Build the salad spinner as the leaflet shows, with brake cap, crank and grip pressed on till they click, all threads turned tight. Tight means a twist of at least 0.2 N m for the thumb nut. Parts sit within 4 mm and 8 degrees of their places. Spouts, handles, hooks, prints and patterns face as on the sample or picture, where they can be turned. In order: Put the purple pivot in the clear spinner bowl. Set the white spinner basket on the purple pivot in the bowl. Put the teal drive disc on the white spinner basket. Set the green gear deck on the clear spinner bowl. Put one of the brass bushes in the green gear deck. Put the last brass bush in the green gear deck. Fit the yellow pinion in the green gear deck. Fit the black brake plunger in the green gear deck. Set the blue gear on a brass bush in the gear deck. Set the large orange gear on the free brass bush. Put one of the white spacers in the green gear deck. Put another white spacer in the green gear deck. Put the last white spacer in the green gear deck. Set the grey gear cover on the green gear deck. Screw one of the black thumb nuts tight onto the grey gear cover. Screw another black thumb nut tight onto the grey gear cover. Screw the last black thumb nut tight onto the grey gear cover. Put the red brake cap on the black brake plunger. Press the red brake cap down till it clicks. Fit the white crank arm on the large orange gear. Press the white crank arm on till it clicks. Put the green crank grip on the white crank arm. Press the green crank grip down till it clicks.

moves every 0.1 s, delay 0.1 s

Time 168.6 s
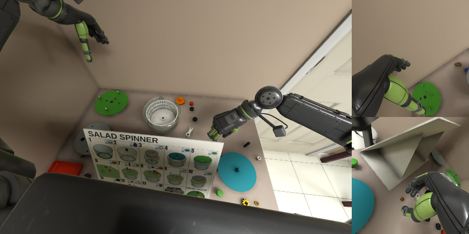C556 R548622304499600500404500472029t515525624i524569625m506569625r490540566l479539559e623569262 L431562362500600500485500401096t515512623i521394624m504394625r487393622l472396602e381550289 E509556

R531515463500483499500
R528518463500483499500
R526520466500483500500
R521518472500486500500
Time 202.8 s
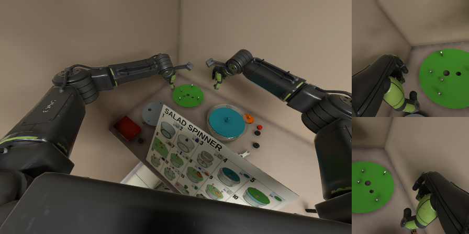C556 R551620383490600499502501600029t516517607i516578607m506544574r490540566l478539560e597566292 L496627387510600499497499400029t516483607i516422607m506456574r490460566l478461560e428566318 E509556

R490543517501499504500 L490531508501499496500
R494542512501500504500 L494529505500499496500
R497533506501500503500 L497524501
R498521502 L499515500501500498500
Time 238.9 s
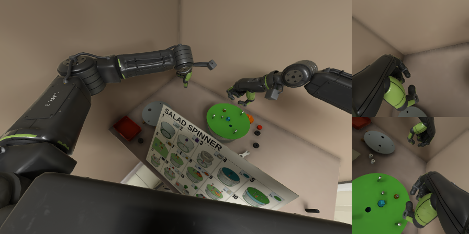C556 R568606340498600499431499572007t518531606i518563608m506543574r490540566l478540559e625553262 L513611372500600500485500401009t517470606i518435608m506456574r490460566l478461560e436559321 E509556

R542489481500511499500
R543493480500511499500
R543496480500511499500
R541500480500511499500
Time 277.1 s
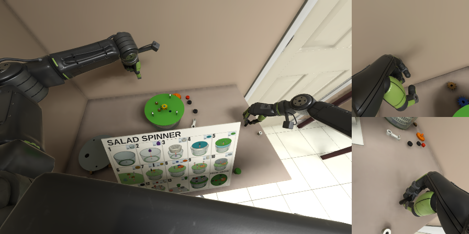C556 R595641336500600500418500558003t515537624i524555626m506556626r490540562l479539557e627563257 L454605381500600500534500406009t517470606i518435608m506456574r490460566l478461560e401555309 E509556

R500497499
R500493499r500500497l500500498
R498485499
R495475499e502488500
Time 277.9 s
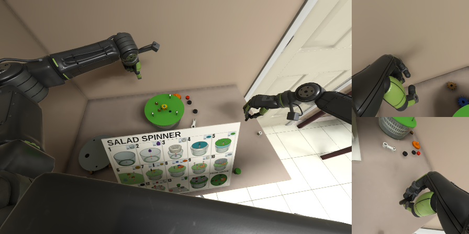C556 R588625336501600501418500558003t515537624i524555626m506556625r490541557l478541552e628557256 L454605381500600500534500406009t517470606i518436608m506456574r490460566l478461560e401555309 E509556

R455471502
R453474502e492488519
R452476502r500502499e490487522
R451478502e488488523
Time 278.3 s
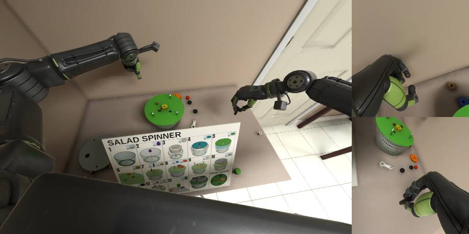C556 R569614338501600500418500557003t515537624i524555626m506556625r490542556l478542551e626552261 L454605381500600500534500406009t517470606i518435608m506456574r490460566l478461560e402556309 E509556

R451480502500499501500e484489527
R451480502
R450481501
R449482501
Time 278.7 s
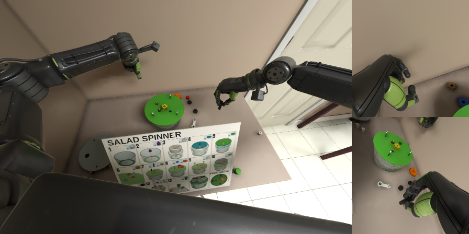C556 R548605339500600500417500556003t515537624i524555626m506556625r490543556l478542551e620547271 L454605381500600500534500406009t517470606i518436608m506456574r490460566l478461560e402555308 E509556

R449484502
R450485502500499500500e471487529
R449488501e467487529
R449493501e464490528
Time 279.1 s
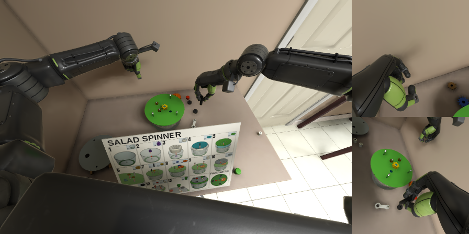C556 R526599340500600500417500555003t515537624i524555626m506556625r490543556l478542551e609542284 L454605381500600500534500406009t517470606i518435608m506456574r490460566l478461560e402555308 E509556

R448498501
R449502501
R454510501
R463518500
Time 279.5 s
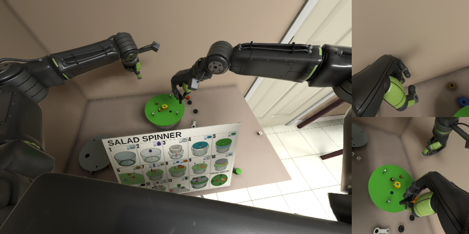C556 R503599341500600500417500555003t515537624i524555626m506556625r490543556l478542551e593539295 L454605380500600500534500406009t517470606i518435608m506456574r490460566l478461560e402555308 E509556

R476521499501499501500
R489518499
R498512499500500500500e493504503
Re497499501
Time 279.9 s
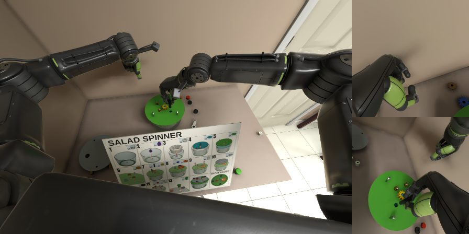C556 R494608342500600500416500555003t515537624i524555626m506556625r490543556l478542551e584544300 L454605380500600500534500406009t517470606i518435608m506456574r490460566l478461560e402555308 E509556

hold
R501499499
hold
R501502499
R500508499
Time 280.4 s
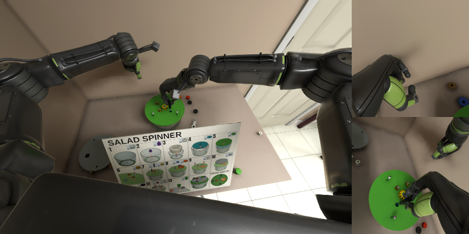C556 R494608342500600500416500555003t515537624i524555626m506556625r490543556l478542551e583543301 L454605380500600500534500406009t517470606i518435608m506456574r490460566l478461560e402555308 E509556

R500512499
R500513499
R500511499
R500509499t502508498m499495497
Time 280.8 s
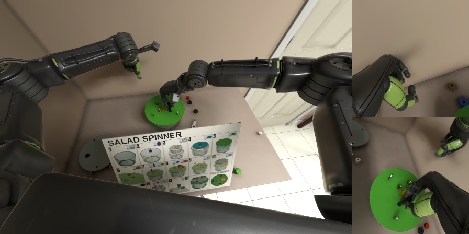C556 R494613342500600500416501555003t515537624i524555626m506556625r490543556l478542551e582546301 L454605380500600500534500406009t517470606i518435608m506456574r490460566l478461560e402555308 E509556

R501505499
hold
hold
Rt500508498i498494498m500497499
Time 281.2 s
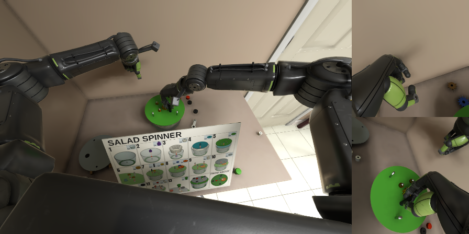C556 R494616342500600500416501555003t516537624i524555626m506555624r490543556l478542551e582548301 L454605380500600500534500406009t517470606i518435608m506456574r490460566l478461560e402555308 E509556

hold
hold
hold
R501499498
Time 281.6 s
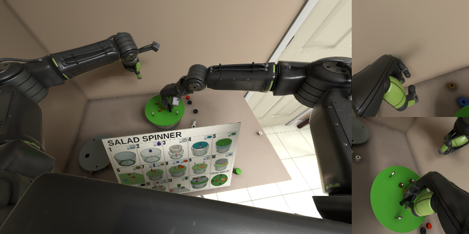C556 R494616342500600500416501555003t515537625i524555626m506555625r490543556l478542551e582548301 L454605380500600500534500406009t517470606i518435608m506456574r490460566l478461560e402555308 E509556

hold
R502499499
hold
R501499499
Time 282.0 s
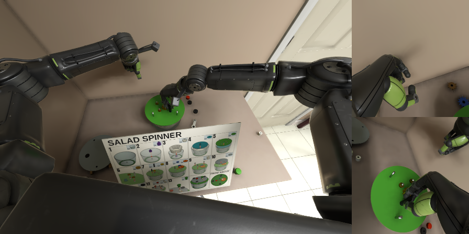C556 R494616342500600500416501555003t515537625i524555626m506555625r490543556l478542551e582548301 L454605380500600500534500406009t517470606i518435608m506456574r490460566l478461560e402555308 E509556

hold
R500501498
R500503498
R501504499
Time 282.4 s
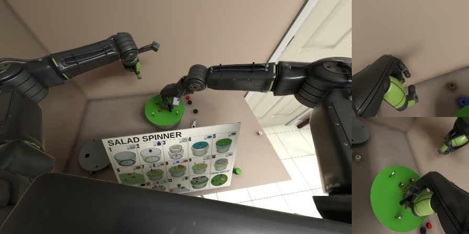C556 R494616342500600500416500555003t515537625i524555626m506555625r490543556l478542551e582548301 L454605380500600500534500406009t517470606i518435608m506456574r490460566l478461560e402555308 E509556

R501504499
hold
hold
hold
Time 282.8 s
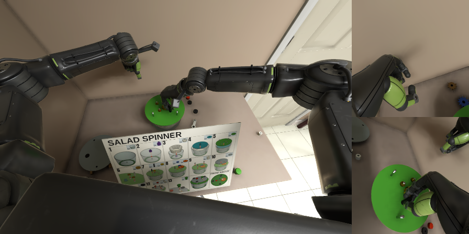C556 R494618342500600500416501555003t515537625i524555626m506555625r490543556l478542551e582549301 L454605380500600500534500406009t517470606i518435608m506456574r490460566l478461560e402555308 E509556

Lt500501501i500499502
Lt500507509i498491510
Lt501522517i497476516
Lt500533515i498468512
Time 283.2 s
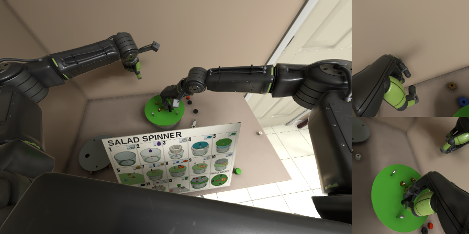C556 R494618342500600500416501555003t515537625i524555626m506555625r490543556l478542551e582549301 L454605380500600500534500406013t517473609i517432613m506456574r490460566l478461560e402555308 E509556

Lt498532507i500474505
Lt497519500i501484499
Rt499508497 Lt498508498
hold
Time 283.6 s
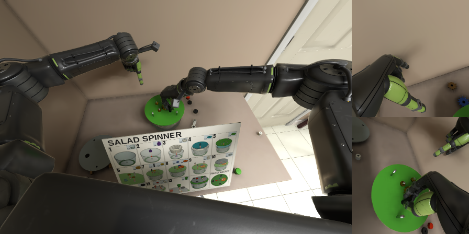C556 R494618342500600500416501555003t515537625i524555626m506555625r490543556l478542551e582549301 L454605380500600500534500406068t516510624i515397624m506456574r490460566l478461560e402555308 E509556

hold
Ri499495498m500498499 L502498499500502499500t500497501i500504501
Rt500503499i499498499m500499499 L504498498501506499500t500483502i500517502
R501495499t500499500i500501500m500501500 L507498497501510497500t500484501i500517501
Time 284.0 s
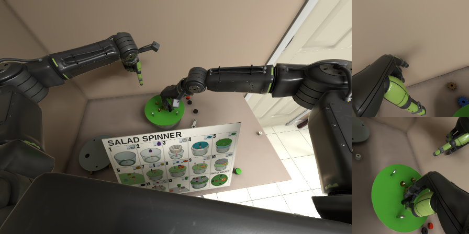C556 R494618342500600500416500555003t514537624i524554626m506555625r490543556l478542551e582549301 L454605380501600500533500406070t515511623i515396624m506456574r490460566l478461560e402555308 E509556

R502488498t500497500i500503500m500502500 L509499497501514496500t500488500i500513500
R505478498t500496500i500505500m500504500 L509499497501516495500t500491500i500511500
R512471497t501494500i500508500m500507500r500499502l500499501 L510500497501517495500t500488500i500506500
R525471495t501497500i500506500m500505500r500498506l501498505e523482489 L511501497500518495500t500486499i500513499m500500499r500500499l500500499
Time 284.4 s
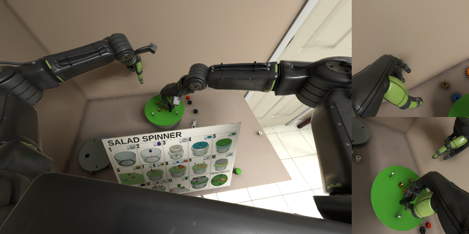C556 R495614342500600500416500555009t514534624i524558626m506558625r490543556l478542551e583547301 L458605380506600501515500401042t515493625i515416625m506456574r490460566l478461560e398556305 E509556

R537476492i500503500r500499504l500499504e531485484 L512501497500518494500t500498500i500504500m499500500r500500501l501500500
R547483491m501500500r500497504l501498504e539492478 L511501497500517494500t500501500r500500501
R552490491500500500500r500498504l501498503e541497474 L510501497500517495500t501482496i502518496m500500499r500500499l500500499
R553495490l501499503 L511501497499517495500t500498500i499500500m501500500r500500499l500499500
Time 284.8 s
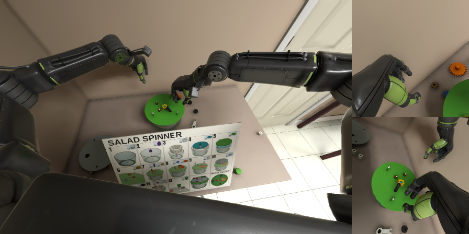C556 R509604339500600500416500555017t515531624i524563626m506563625r490541561l478540555e597541294 L463606379515599498488500401030t515485625i515423625m506456574r490460566l479461560e396558303 E509556

R552499490r500500502 L511502498498517494500i499495501r499500500l500500501
R550503490r500500502l500500501 L510503498498517495500m500500501r500500501l500500501
R547505491l500500501 L509503498498517495500
R535506493r500501501l500500501 L509502498498517495500
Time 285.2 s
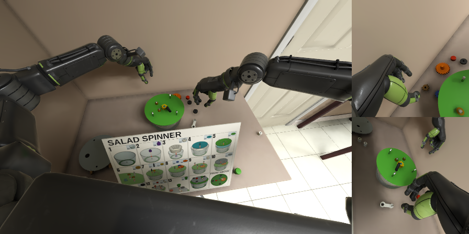C556 R531603336500600501416500555017t515531624i524563626m507562625r490539565l479539558e613543281 L467607378521597491464499407027t515482625i515424626m507456574r490460566l479461560e396560303 E509556

R522506495r500501501e510502487 L509504498498516496500e510505507
R510503498 L509505498498516496500e512506508
L507505499497517496500e515508509
L506507499497517496500
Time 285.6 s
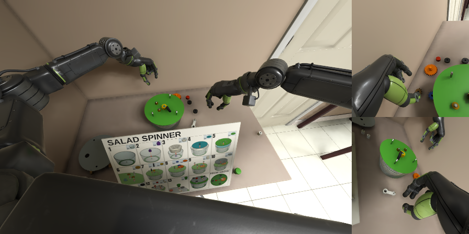C556 R542606334500600500416500555017t515531624i524563626m507562625r490540566l478539559e619544273 L471609378524595482442500418028t515483625i515423626m506456574r490460566l478461560e399562306 E509556

L504508499497515496500
L503505498498511497500
L502503498499508498500
hold
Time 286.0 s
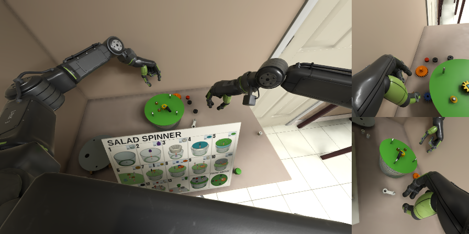C556 R542605334500600500416500555017t515531624i524563626m507562625r490540566l478539559e619544273 L473612377525593473426500433028t515483625i515423626m506456574r490460566l478461560e406566309 E509556

L500499499500501500500
hold
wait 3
L501499498
hold
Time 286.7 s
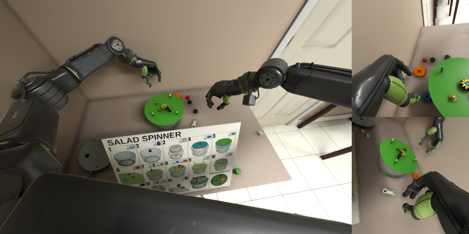C556 R542605334500600500416500555017t515531624i524563626m507562625r490540566l478539559e619544273 L473613377524593471424500436028t515483625i515423626m506456574r490460566l478461560e407566310 E509556

hold
L500499499
hold
R499499499t500494500i500506500m500507500
R493496500500498500500
R484494501500495500500t500495500
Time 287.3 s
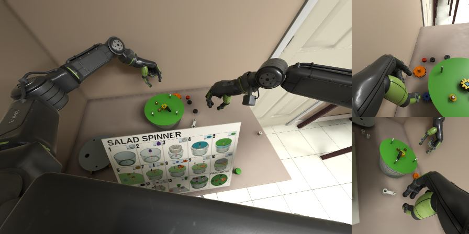C556 R542605334500600500416500555020t515529624i524565626m507564625r490540566l478539559e619544274 L473613377524593471424500436028t515483625i515423626m506456574r490460566l478461560e407566310 E509556

R470492504500491500500
R458492506500488500500
R450494507501486500500
R447497507501485500500e461502534
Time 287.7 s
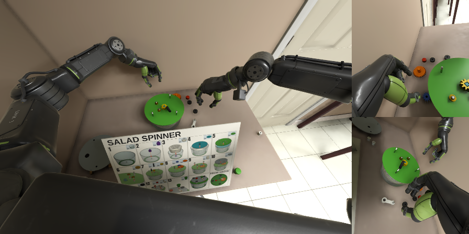C556 R530603336500600500410500544030t515525624i524569626m507569625r490540566l478539559e611544282 L473613377524593472424500436028t515483625i515423626m506456574r490460566l478461560e407566310 E509556

R447501507500485500500e458505532
R448504507500485501500e454509530
R450508507500486501500
R456510506501487500500
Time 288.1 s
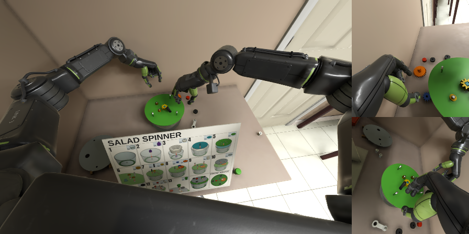C556 R507604339500600500403500523030t515525624i524569626m507569625r490540566l478539559e593546296 L473613377524593471424500436028t515483625i515423626m506456574r490460566l478461560e407567310 E509556

R468509504501490500500
R480507502501494501500
R492504500501497501500
R499501499
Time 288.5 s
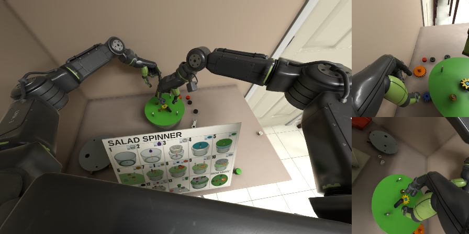C556 R492608342500600500400500508030t515525624i524569626m507569625r490540566l478539559e579552302 L474613377525593471424500436028t515483625i515423626m506456574r490460566l478461560e408566310 E509556

R501499499500500500500
hold
hold
R502503499500499500500
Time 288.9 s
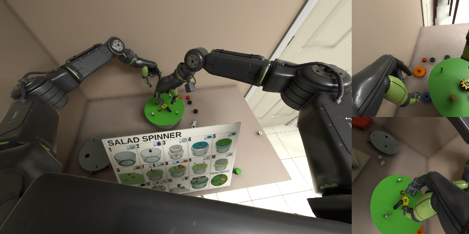C556 R492608342500600500400500507030t515525624i524569626m507569625r490540566l478539559e578552303 L473613377524593472424500436028t515483625i515423626m506456574r490460566l478461560e407566310 E509556

R503507498500498500500
R503512498500497500500
R502514499500497501500
R501514499500498501500
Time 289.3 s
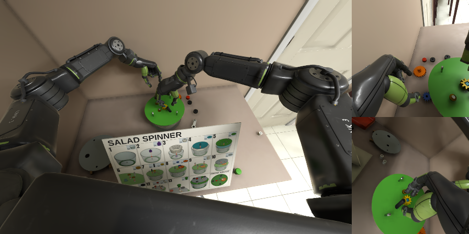C556 R492612342500600500400500504030t515525624i524569626m507569625r490540566l478539559e578555302 L473613377525593471424500436028t515483625i515423626m506456574r490460566l478461560e408566310 E509556

R501511498500499500500e496505501
R501508498
R501504499
hold
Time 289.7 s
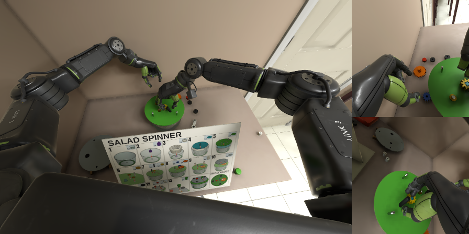C556 R492617342500600500400500502030t515525624i524569626m507569625r490540566l478539559e577557302 L474613377525593471424500436028t515483625i515423626m506456574r490460566l478461560e407566310 E509556

hold
hold
R501499498t500505500i500494500m500496500
R502499498
R504499499t500505500i500494500m500496500
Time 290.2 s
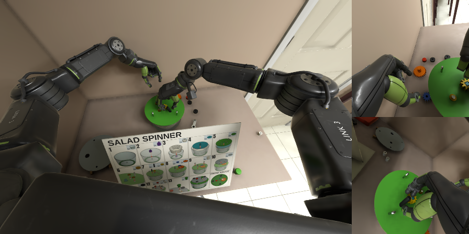C556 R492618342500600500400500502025t515527624i524566626m507567625r490540566l478539559e577558302 L473613377525593471424500436028t515483625i515423626m506456574r490460566l478461560e407566310 E509556

R505499499t500504500i500496500m500496500
R506499499t500503500m500496500
R506499499i500498499m500499500
Rt500506498i499496498m500498499r500500498l500501499
